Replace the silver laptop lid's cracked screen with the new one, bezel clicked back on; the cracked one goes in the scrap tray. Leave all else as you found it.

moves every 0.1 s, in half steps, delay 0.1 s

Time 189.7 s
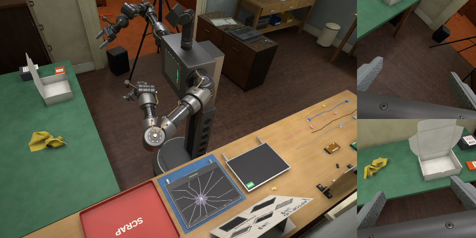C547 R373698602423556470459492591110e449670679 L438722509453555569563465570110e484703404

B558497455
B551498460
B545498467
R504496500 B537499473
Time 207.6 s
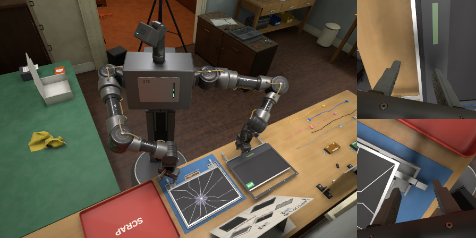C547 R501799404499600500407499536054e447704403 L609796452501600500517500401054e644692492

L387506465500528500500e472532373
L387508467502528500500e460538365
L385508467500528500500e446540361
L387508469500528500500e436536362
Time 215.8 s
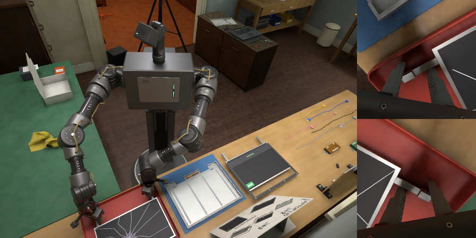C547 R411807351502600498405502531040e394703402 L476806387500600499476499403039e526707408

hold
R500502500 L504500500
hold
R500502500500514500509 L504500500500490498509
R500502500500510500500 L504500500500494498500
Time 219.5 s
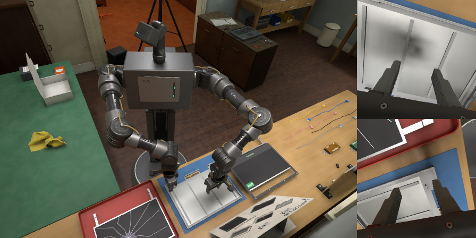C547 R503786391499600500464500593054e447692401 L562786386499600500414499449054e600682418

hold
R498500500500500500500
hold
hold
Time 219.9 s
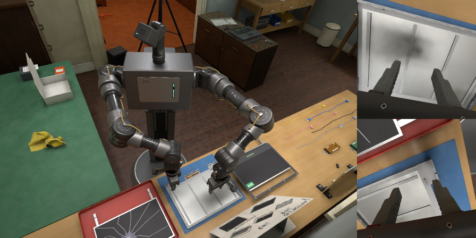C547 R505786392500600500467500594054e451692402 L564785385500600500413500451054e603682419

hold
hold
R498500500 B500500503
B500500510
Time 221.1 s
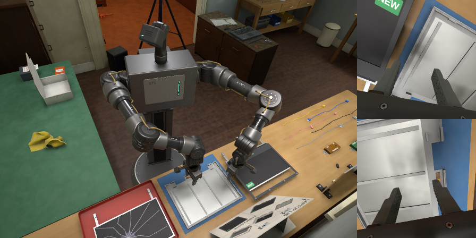C547 R534786401500600500445500583054e476692398 L593785409500600500428500431054e620682448

B500500583
L500500502 B500500584
B500500584
B500500582
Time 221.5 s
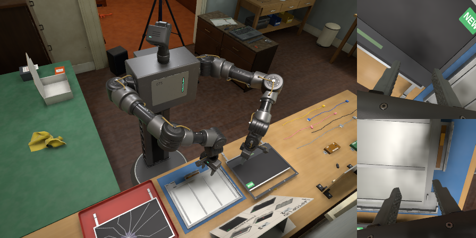C547 R559786416500600500427500568054e503692399 L614785438499600500446500416054e631682481

B500500578
B500500572
B500500566
B500500558
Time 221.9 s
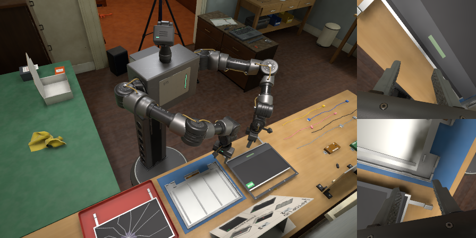C547 R578786435500600500414500550054e528692407 L627785468499600500466500406054e635682515

B500500550
B500500540
R498500498 L498500498 B500500528
L498500496 B500500517
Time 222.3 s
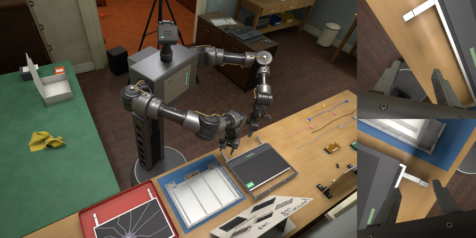C547 R588786449500600499408500538054e543692414 L632785488499600500479499402054e632682538

R496500494 L498500494502502500500
R498500496 L500498494
hold
hold
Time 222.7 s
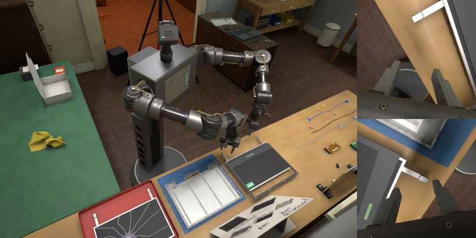C547 R589786450500600500407500536054e545692416 L632785490499600500480500402054e631682541

L500500502
hold
hold
hold
R498510500 L518508497
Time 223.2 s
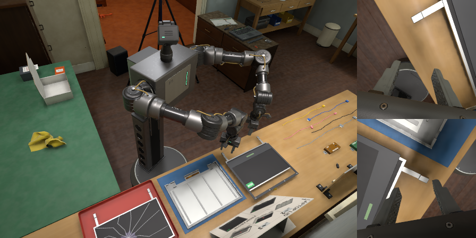C547 R589786450500600500407500536054e545692416 L632785490499600500480500402054e631682541

R498520502 L540520497
R498532504 L564532494
R498538506 L576540492
R496542506 L580542492
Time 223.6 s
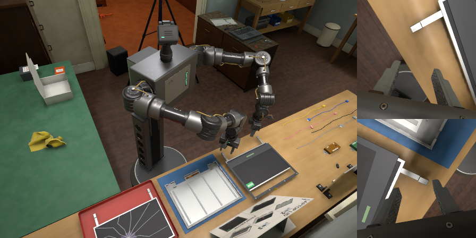C547 R588789450500600500407500536054e545694416 L638788490499600500480500402054e631684539

R496540504 L576540494500498498500
R496538502 L556538492
R498538500 L534536495
R498540500 L516540496
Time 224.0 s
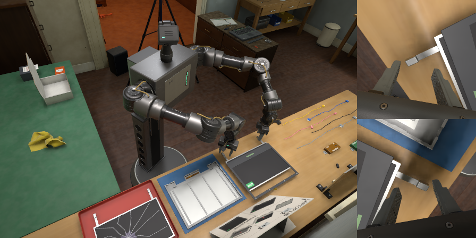C547 R588796451500600500407500536054e545700418 L652796488499600501481500402054e630691533

R502538498500500500497 L506538498500500498497
R502526496 L502528496500500498496
R504512494500500500497 L502512494
R502502494 L504500494498500500497
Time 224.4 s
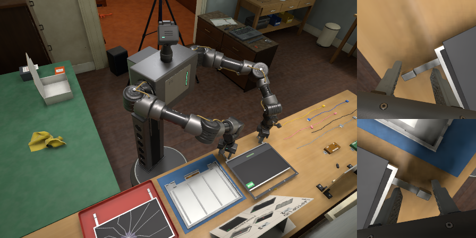C547 R588803451500600500407500536051e545705420 L654803487500600501481501402050e629696530

R500498498500500500497
L500498500500500500497
R500498500500500500497
L500500502500500500497
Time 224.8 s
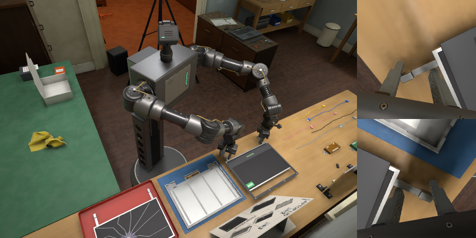C547 R588804450500600500407500536045e545705420 L654803487500600500481500402044e629697530

hold
L500500500
L500500500500498500496
L500500500500498500509
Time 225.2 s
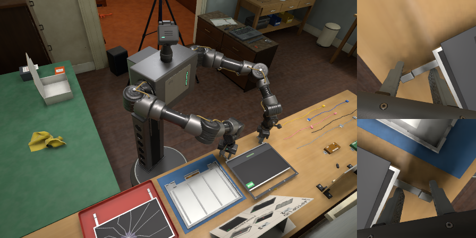C547 R588804451500600500407500536044e545705420 L654803487500600500480500402043e629697530

L500500500500496500509
R500500498500502500490 L500500500500496500490
R500500498500502500490
R498500500500502500490 L500500500500492500490
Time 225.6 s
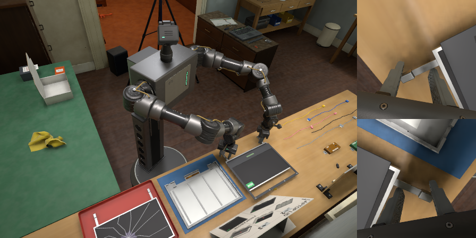C547 R588804450500600500406500535044e545705420 L654803487500600500477500403041e629696530

L500500500500490500490
R500500500500510500490 L500500500500490500490
R500500500500510500490
R500500500500510500490
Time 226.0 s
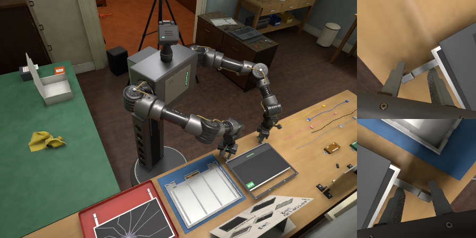C547 R588804450500600500405500532041e545704420 L654803487500600500476500403039e629696530

hold
hold
hold
R500498500500514500500 L500498500500486498500
R500494500 L500494500
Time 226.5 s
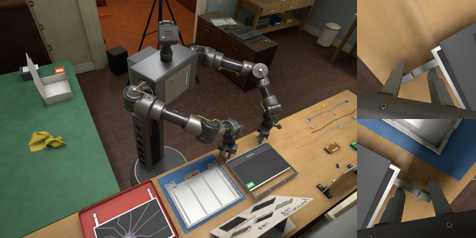C547 R588804450500600500405500531040e545704420 L654803487500600500476500403039e629696530

R500480500498516498500 L500480500498484498500
R500464498 L502464500
R502466498 L502466498
R500482498 L500482500496484498500
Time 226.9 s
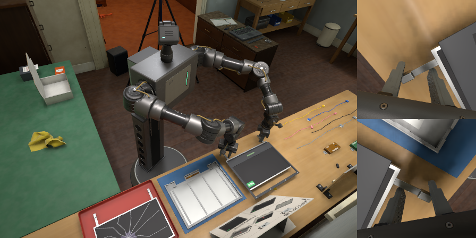C547 R588800450500600500405500532040e545703419 L654800487500600500476500403039e629694530

hold
hold
hold
R478498487 L478496487
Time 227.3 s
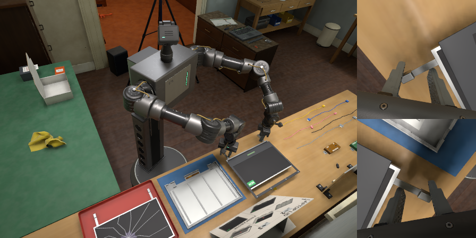C547 R588799450500600500405500531040e545701418 L654799487500600500476500403039e630693531

R451496473e480494447 L453496473
R429496460 L431496460
R423498454 L423496454
R419498452498516498500 L419496454
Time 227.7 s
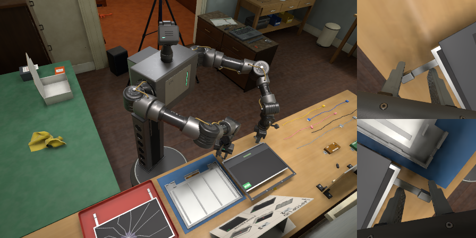C547 R580799446501600500405501532040e542700410 L646799482501600500476500403039e629693530

R419498454 L419496454
R419498454 L419498454
R419498454498516500500 L421498454494486498500
R417500452e454498441 L419498454
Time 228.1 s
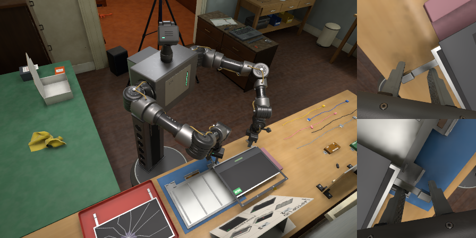C547 R564799437502600499405502531040e534700396 L630798474501600500476501403039e628694525

R419500454498516500500 L419498454
R419500454 L419498454
R419500454 L421498454e481512455
R419498454 L421498454e479506453
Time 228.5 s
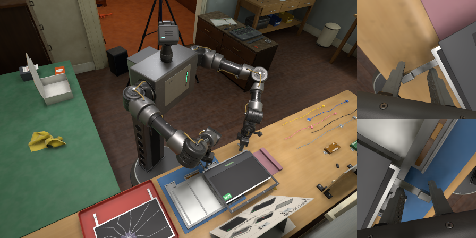C547 R549799429502600498405502531040e524700384 L615799465501600499476500403039e625695517

R417498454498516500500 L419498454
R419500454 L419498454
R419500452 L419498454494484498500
R419500454 L421498454
